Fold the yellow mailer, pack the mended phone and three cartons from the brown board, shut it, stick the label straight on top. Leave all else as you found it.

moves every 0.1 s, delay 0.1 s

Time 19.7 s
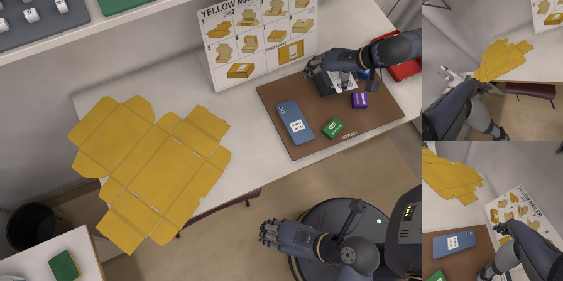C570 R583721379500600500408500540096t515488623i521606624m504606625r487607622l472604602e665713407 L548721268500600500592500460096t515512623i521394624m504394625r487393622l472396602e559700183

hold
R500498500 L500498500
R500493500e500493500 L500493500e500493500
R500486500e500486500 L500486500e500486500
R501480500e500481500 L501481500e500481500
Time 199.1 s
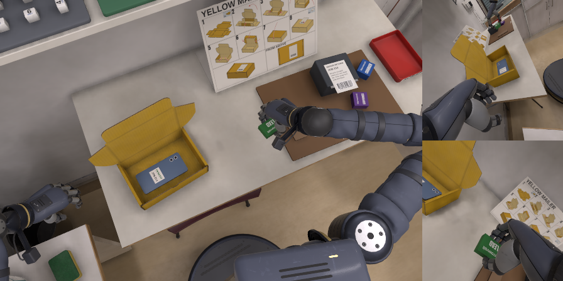C570 R540736349500600500439500579038t515518624i521572625m504572625r487571622l472581609e639688320 L404730284501600500433501425031t515476624i521430626m504431625r487430622l472428609e400694192

R445500491500503500500m501494499l500498500e442493543
R444501490500503501500
R445500490
R445499488500502500500
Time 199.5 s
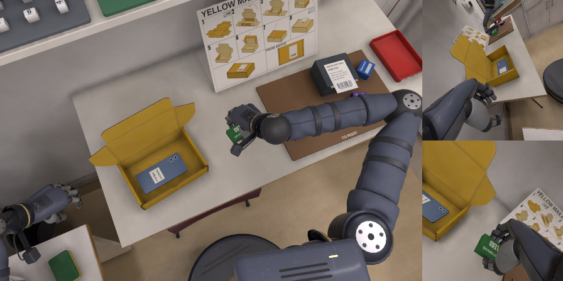C570 R516736344500600499442500581038t515518624i521572625m504572625r487571622l472579609e614685339 L404730284501600500433501425031t515476624i521430626m504431625r487430622l472428609e400694192

R446500485500502500500m500494498l500498500e433496517
R447500481501502500500e437496512
R449500478e438500506
R450501476e439499500
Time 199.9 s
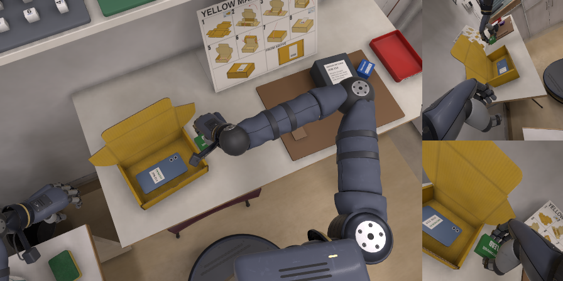C570 R492736337500600500444500583038t515518624i521572625m504572625r487571622l472578609e585684347 L404730284501600500433501425031t515476624i521430626m504431625r487430622l472428609e400694192

R450502475500501501500l500498500e440500495
R450501474e443500491
R450501474
R450501474
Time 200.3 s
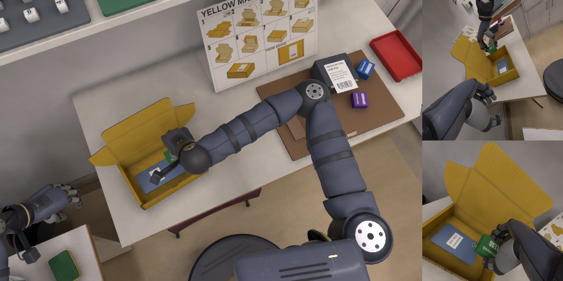C570 R470737326500600500445500584038t515518624i521572625m504572625r487571622l472576609e558684345 L404730284501600500433501425031t515476624i521430626m504431625r487430622l472428609e400694192

R452502475500501500500l500498500
R454505476e452502476
R464514482
R481527491
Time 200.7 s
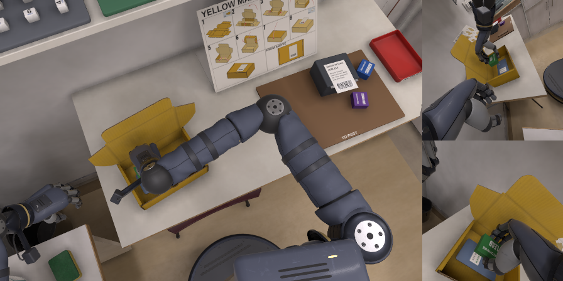C570 R449739315501600500446501584038t515518624i521572625m504572625r487571622l472574609e535685335 L404730284501600500433501425031t515476624i521430626m504431625r487430622l472428609e400694192

R495528498l500498500
R501514500
hold
hold
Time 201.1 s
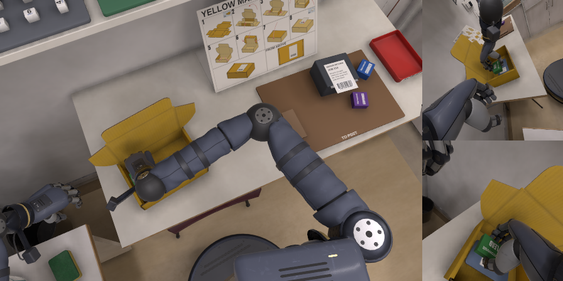C570 R446748313500600500446500584038t515518624i521572625m504572625r487571622l472572609e530691332 L404730284501600500433501425031t515476624i521430626m504431625r487430622l472428609e400694192

hold
R501511500r501496499l500499500
R502522501
R502525501
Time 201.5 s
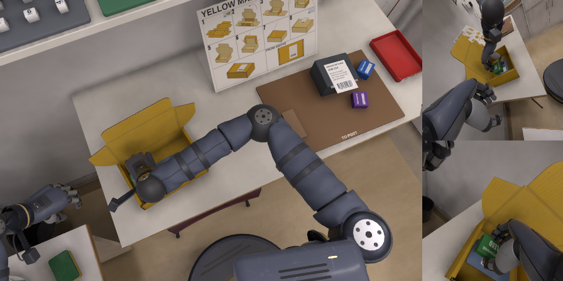C570 R446751313500600500446500584038t515518624i521572625m504572625r488571622l472572609e530692332 L404730284501600500433501425031t515476624i521430626m504431625r487430622l472428609e400694192

R501523500
R501522499l501499500
R500519500e502520498
R500515500e502518498
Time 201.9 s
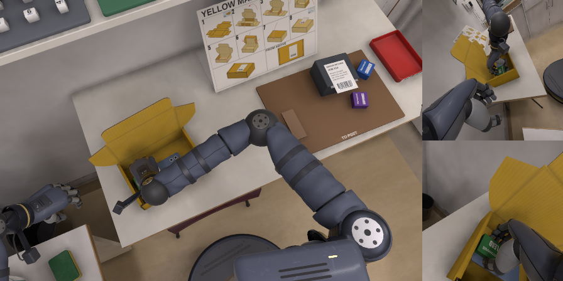C570 R447761313500600500446500584038t515518624i521572625m504572625r488571622l473571609e531698332 L404730284501600500433501425031t515476624i521430626m504431625r487430622l472428609e400694192

R501510500
R500505500
R500501500
hold
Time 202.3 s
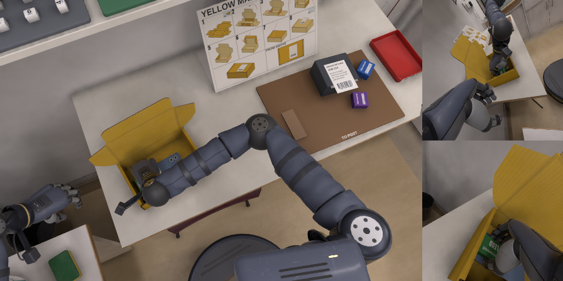C570 R447765313500600500446500584038t515518624i521571625m504571625r488571621l473570609e531703331 L404730284501600500433501425031t515476624i521430626m504431625r487430622l472428609e400694192

hold
Rt499516497i500491498m500496499r500497499
Rt500506500i500497500m500499500r500499500
Rt500499500i500501500m500501500r500501500l500501500
Rt500498500i500502500m500502500r500502500l500503500
Rt500497500i500503500m500503500r500504500l500504500
Rt500497500i500504500m500504500r500505500l500505500
Rt500490500i500513500m500513500r500513500l500516500
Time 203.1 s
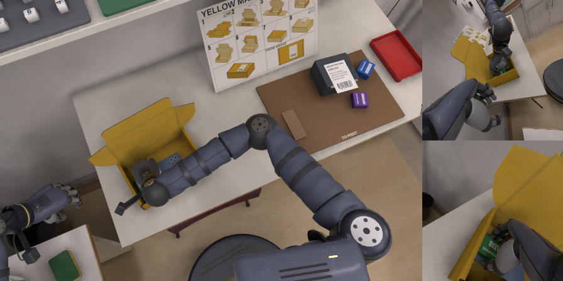C570 R447765313500600500446500584043t515515624i521574626m504574625r488573622l473573609e531703331 L404730284501600500433501425031t515476624i521430626m504431625r487430622l472428609e400694192

Rt500486500i500517500m500517500r500516500l500519499
Rt500490500r500514500
Rl500506498
hold
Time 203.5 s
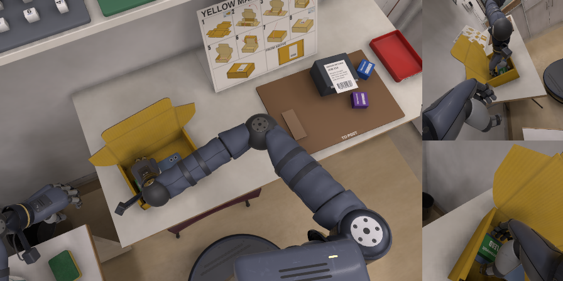C570 R447765313500600500446500584072t515503625i521590626m504590626r488590622l473592608e531703331 L404730284501600500433501425031t515476624i521430626m504431625r487430622l472428609e400694192

hold
R500499500
R500494500
R500487500
R501475500
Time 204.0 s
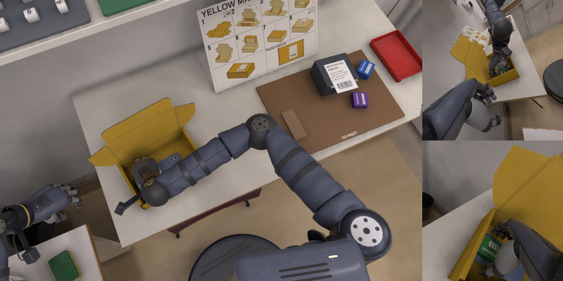C570 R447764313500600500446500584075t515502624i521592626m504592625r488592622l473593608e531703331 L404730284501600500433501425031t515476624i521430626m504431625r487430622l472428609e400694192

R501464500
R500459500e500477503
R504461501e504476505
R521473510
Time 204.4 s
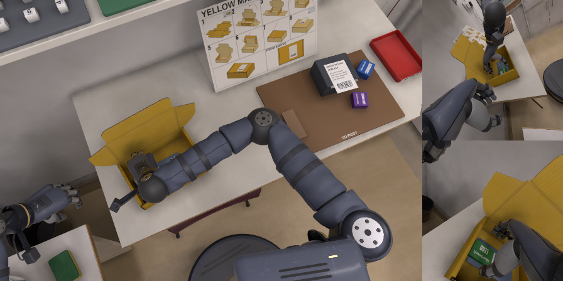C570 R447750313500600500446500584075t515502624i521592626m504592625r488592622l473593608e531696332 L404730284501600500433501425031t515476624i521430626m504431625r487430622l472428609e400694192

R540487521500501500500
R550493527500502500500
R551494527500503500500e549495520
R549494525e551492517
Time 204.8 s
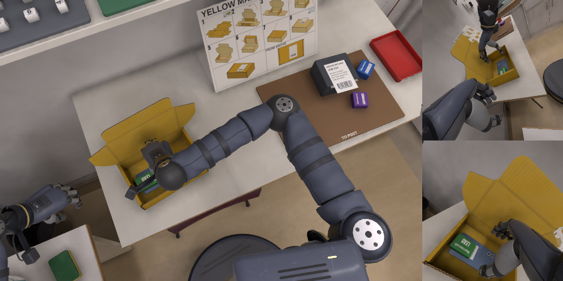C570 R461742321499600500447500585075t515502624i521592626m504592625r488592622l473593608e545692340 L404730284501600500433501425031t515476624i521430626m504431625r487430622l472428609e400694192

R548494524499502499500
R549494525499503499500
R550493526
R551495525500502500500e557495501
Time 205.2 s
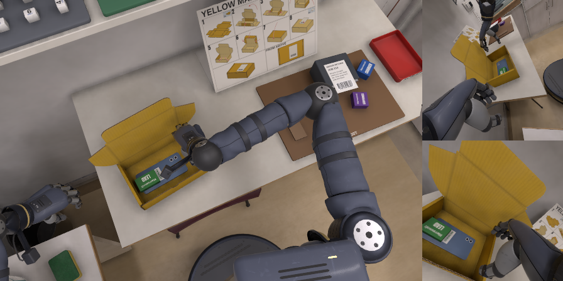C570 R483739332499600500451500587075t515502624i521592626m504592625r488592622l473593608e569690347 L404730284501600500433501425031t515476624i521430626m504431625r487430622l472428609e400694192

R551495524500503500500e556494496
R550496522500504499500e555496491
R551497520500505499500e555500488
R552498519500506500500e556501483
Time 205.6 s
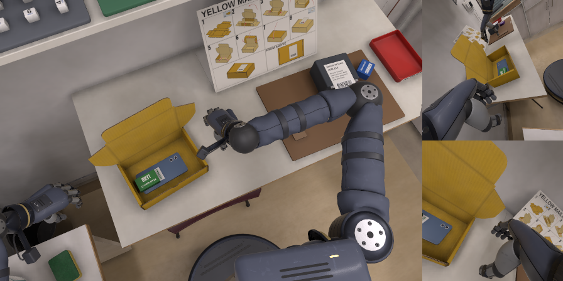C570 R505737343499600500454500589075t515502624i521592626m504592625r488592622l473593608e594688346 L404730284501600500433501425031t515476624i521430626m504431625r487430622l472428609e400694192

R553499518500506500500e555499477
R553499518500505499500e553499474
R553499518500506499500e550499470
R552499518500506500500
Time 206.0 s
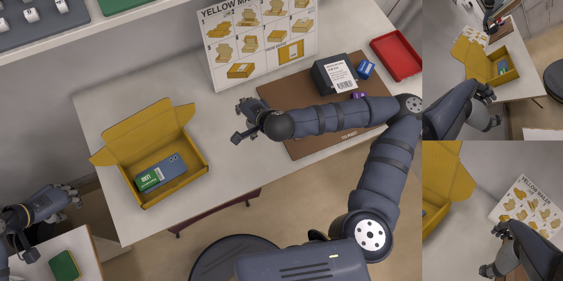C570 R528736352500600500462500592075t515502624i521592626m504592625r488592622l473593608e619688336 L404730284501600500433501425031t515476624i521430626m504431625r487430622l472428609e400694192

R552499518500506500500
R553499518500506500500
R553499518500506500500
R553499518500506499500
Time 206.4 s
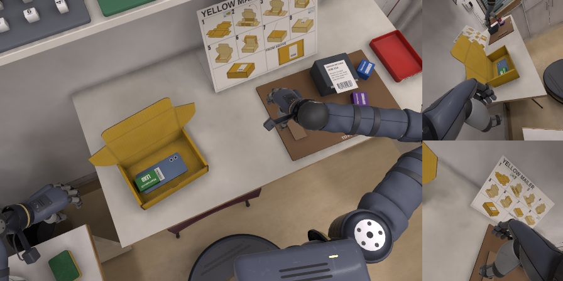C570 R551736360499600500471500596075t515502624i521592626m504592625r488592622l473593608e639688321 L404730284501600500433501425031t515476624i521430626m504431625r487430622l472428609e400694192

R552498518500506499500
R552499518500505500500
R553499518500505500500
R553499518500506500500e515501471
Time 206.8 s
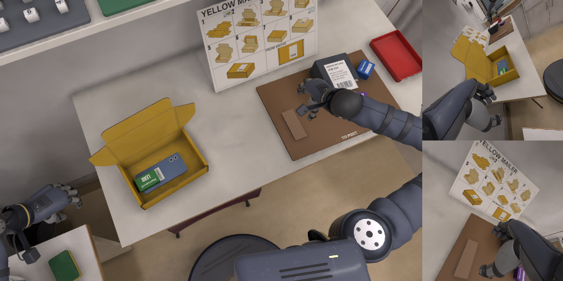C570 R574735368500600500479500598075t515502624i521592626m504592625r488592622l473593608e651688304 L404730284501600500433501425031t515476624i521430626m504431625r487430622l472428609e400694192

R552499518500506500500e512502475
R552499518500506500500e509502478
R553499518500506500500e506501482
R553499518500506500500e505501486
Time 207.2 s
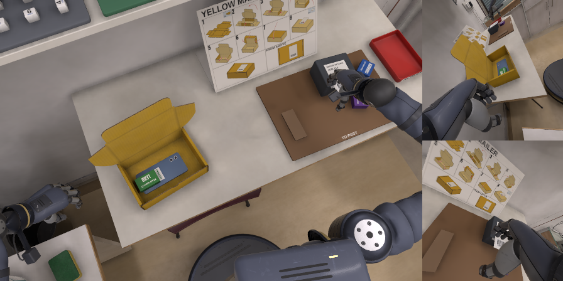C570 R597735377499600500488500599075t515502624i521592626m504592625r488592622l473593608e656688293 L404730284501600500433501425031t515476624i521430626m504431625r487430622l472428609e400694192

R553499517500506499500e503500490
R552500517500506499500e502501493
R548504517501506500500
R533519512
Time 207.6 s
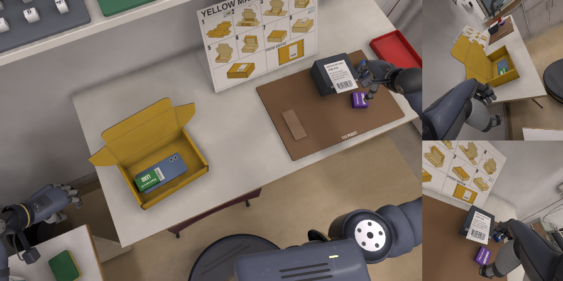C570 R621734385500600499496501600075t515502624i521592626m504592625r488592622l473593608e657689288 L404730284501600500433501425031t515476624i521430626m504431625r487430622l472428609e400694192

R516531505500502499500
R505523501500501499500
hold
hold
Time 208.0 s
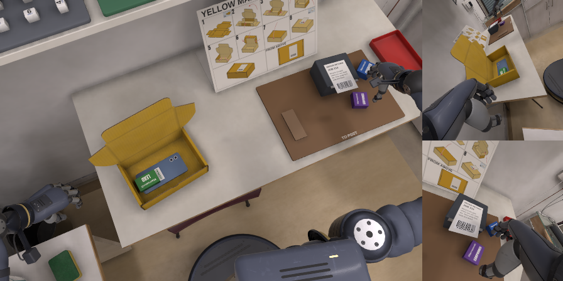C570 R630744388500600499500501600075t515502624i521592626m504592625r488592622l473593608e657688288 L404730284501600500433501425031t515476624i521430626m504431625r487430622l472428609e400694192

hold
R500514500
R501529501500501500500
R501533501
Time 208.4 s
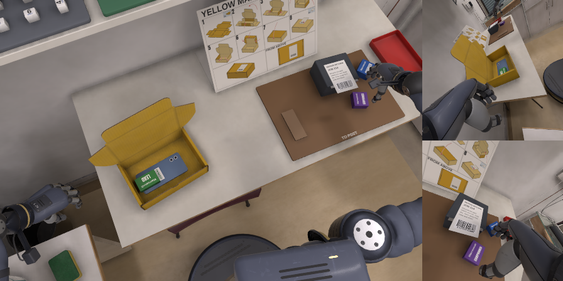C570 R630746388500600500500500600075t515502624i521592626m504592625r488592622l473593608e657688288 L404730284501600500433501425031t515476624i521430626m504431625r487430622l472428609e400694192

R500529500
R500525500
R500523499
R500518500
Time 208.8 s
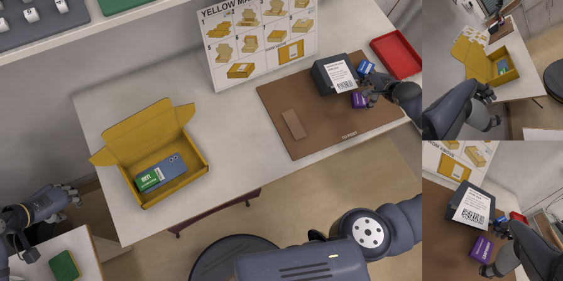C570 R630759388500600500501500600075t515502624i521592626m504592625r488592622l473593608e656688291 L404730284501600500433501425031t515476624i521430626m504431625r487430622l472428609e400694192

R500513500
R500507499
hold
hold
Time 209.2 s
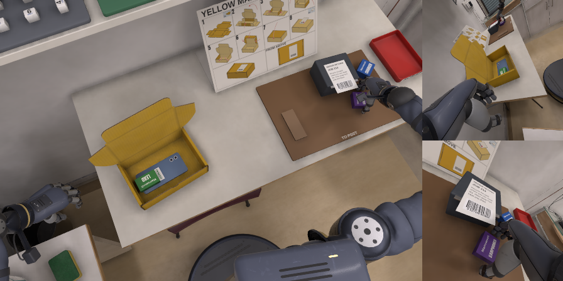C570 R630765388500600500501500600075t515502624i521592626m504592625r488592622l473593608e656688293 L404730284501600500433501425031t515476624i521430626m504431625r487430622l472428609e400694192

hold
Rt500504500i500497500m500496500r500496500l500496501
Rt500505500i500496500m500495500r500495500l500495501
Rm500495500l500494501
Rt500504500i500496500m500495500r500495500l499499499
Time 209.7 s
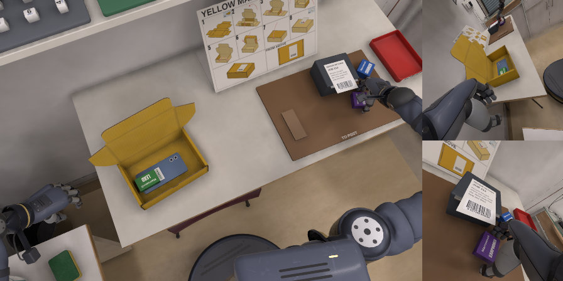C570 R630765388500600500501500600069t515505624i521589626m504589625r488589622l473587610e656688293 L404730284501600500433501425031t515476624i521430626m504431625r487430622l472428609e400694192

Rt500504500i500496500m500495500r500495500l499501499
Rt500504500i500496500m500495500r500495500l499503498
Rt500504500i500496500m500495500r500495500l499503498
Rt500504500i500496500m500495500r500495500l499504498
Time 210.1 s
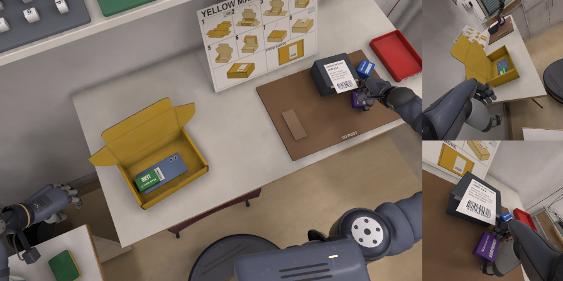C570 R630765388500600500501500600059t515509624i521585626m504583625r488583622l474582611e656688293 L404730284501600500433501425031t515476624i521430626m504431625r487430622l472428609e400694192

Rt500504500i500495500m500495500r500495500l499508498
Rt500504500i500495500m500495500r500495500
Rt500499500i500495500m500500499r500495500
Ri500495500r500495500
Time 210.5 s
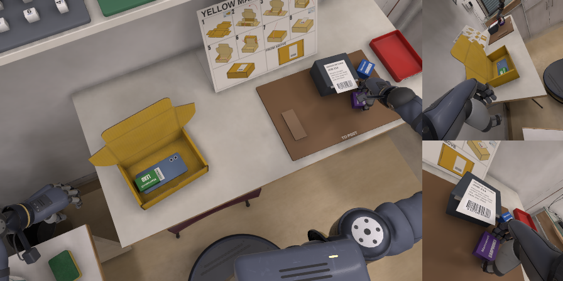C570 R630765388500600500501500600052t515512625i521579626m504578626r488577622l473588610e656688293 L404730284501600500433501425031t515476624i521430626m504431625r487430622l472428609e400694192

Rt500505500i500498500m500498500
Rt501515499i500495499m500495500
Rt501523496i500492498m500493499
Rt501523496i499489498l500499500
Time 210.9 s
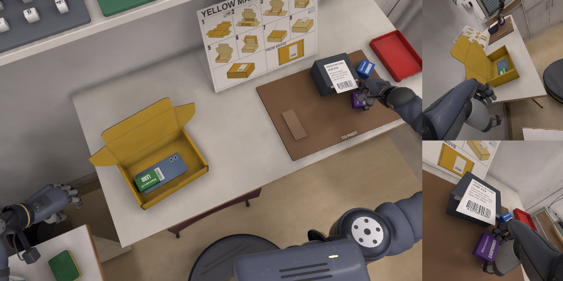C570 R630765388500600500501500600050t515512625i521577626m504578625r488573622l472590609e656688293 L404730284501600500433501425031t515476624i521430626m504431625r487430622l472428609e400694192

Rt501523496i499487498m500491498r499499500
Rt501521496
Rl500499500
Ri500487498r500499500l500498501
hold
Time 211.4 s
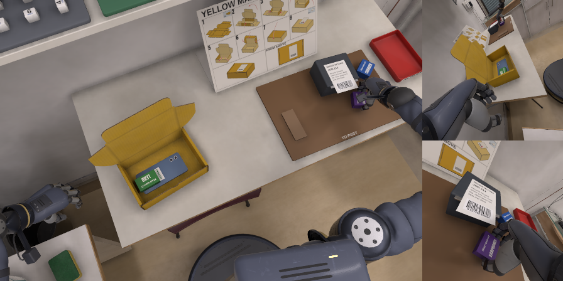C570 R630765388500600500501500600048t516515624i521578625m504578625r487572622l473589609e656688293 L404730284501600500433501425031t515476624i521430626m504431625r487430622l472428609e400694192

R500499500
R500492500l500501500e502502496
R500482500e503502493
R500469500e503502491
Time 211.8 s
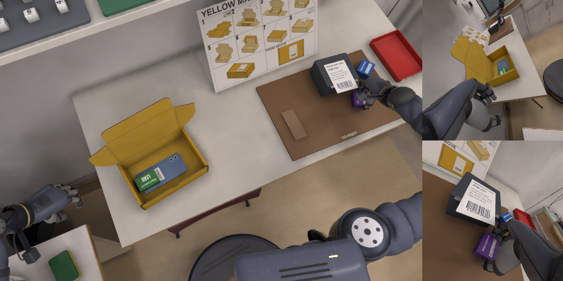C570 R630764388500600500501500600048t516515624i521578625m504578625r487571622l472587610e656688292 L404730284501600500433501425031t515476624i521430626m504431625r487430622l472428609e400694192

R498460500
R493457497
R483460494500499500500
R466470489500496500500
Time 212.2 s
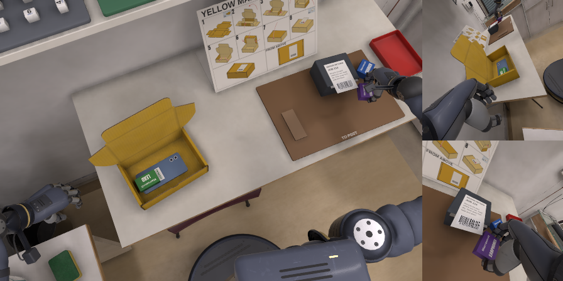C570 R629748388500600500501500600048t515515624i521578625m504578625r487571622l472588610e657688288 L404730284501600500433501425031t515476624i521430626m504431625r487430622l472428609e400694192

R453481485500495500500
R447488482499495500500e499501507
R447490482499494500500e498502511
R447492482500494501500e495501515
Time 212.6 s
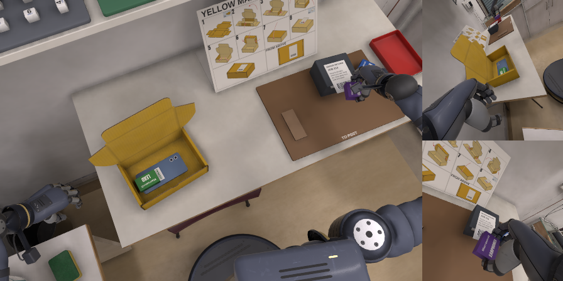C570 R611738381500600500495500600048t515515624i521578625m504578625r487571622l472588610e657688289 L404730284501600500433501425031t515476624i521430626m504431625r487430622l472428609e400694192

R446495482500494501500e493500519
R445497482500494500500e491500524
R445499482500494500500t500521496l500502499
R446500481499493500500
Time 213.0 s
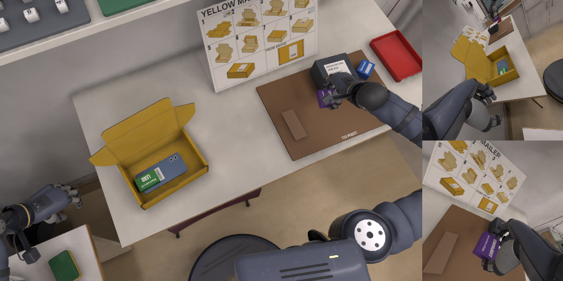C570 R587736373500600500486500599048t515515624i521578625m504578625r487571622l472588610e654688297 L404730284501600500433501425031t515476624i521430626m504431625r487430622l472428609e400694192

R446500481499493500500
R446500482500494501500
R445500482500494501500
R445500482499494500500e468498541 Le500500499
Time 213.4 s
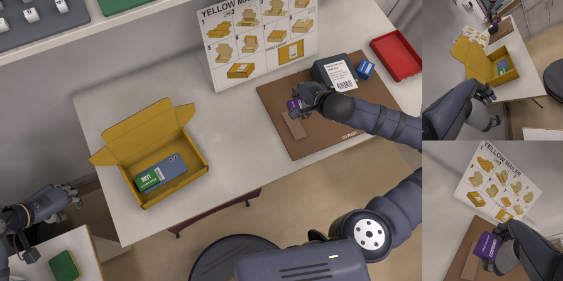C570 R564736364500600500477500597048t515515624i521578625m504578625r487571622l473586610e646688312 L404730284501600500433501425031t515476624i521430626m504431625r487430622l472428609e400694192

R446500481499493500500e462496539
R446500481500493500500
R446500481500494500500
R446500482500494501500
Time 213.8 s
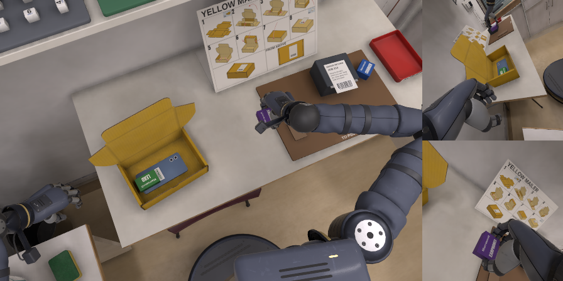C570 R540736356500600500467500594048t515515624i521578625m504578625r487571622l473586610e629688329 L404730284501600500433501425031t515476624i521430626m504431625r487430622l472428609e400694192

R446500482500494501500e447499529
R446500481500494500500e444498526
R446499481500494500500e441498520
R446500480500494500500e443499516
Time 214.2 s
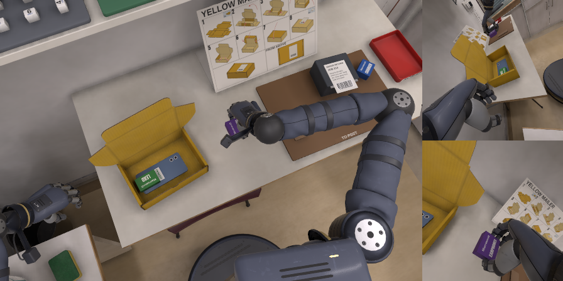C570 R516736347500600500459500591048t515515624i521578625m504578625r487571622l473586610e606687342 L404730284501600500433501425031t515476624i521430626m504431625r487430622l472428609e400694192

R447500479500494500500e443500511
R447501477500495501500e442500506
R448502476500496501500e441500501
R449502476500497501500
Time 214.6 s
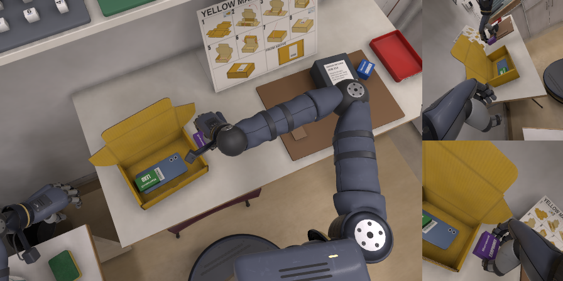C570 R492736338500600499451501587048t515515624i521578625m504578625r487571622l473587610e580687347 L404730284501600500433501425031t515476624i521430626m504431625r487430622l472428609e400694192

R449502476500497500500
R451505476500497500500
R456510479501497501500e453503487
R472522487501498501500
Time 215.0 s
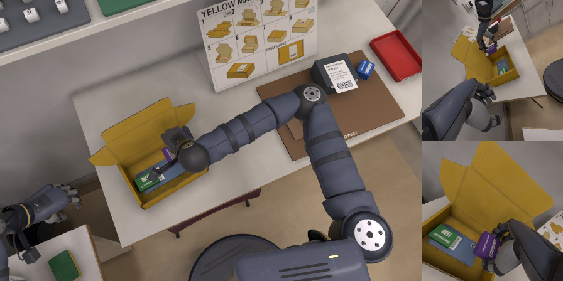C570 R470738327501600499447501585048t515515624i521578625m504578625r487571622l473587610e555689344 L404730284501600500433501425031t515476624i521430626m504431625r487430622l472428609e400694192

R489529495m501490497
R499521499
R502508501
hold
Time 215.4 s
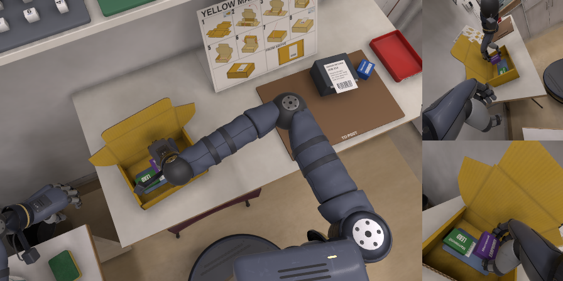C570 R462747323500600500446500584048t515515624i521578625m504578625r487571622l473587610e547693341 L404730284501600500433501425031t515476624i521430626m504431625r487430622l472428609e400694192

hold
R500510500
R500521500
R500525500
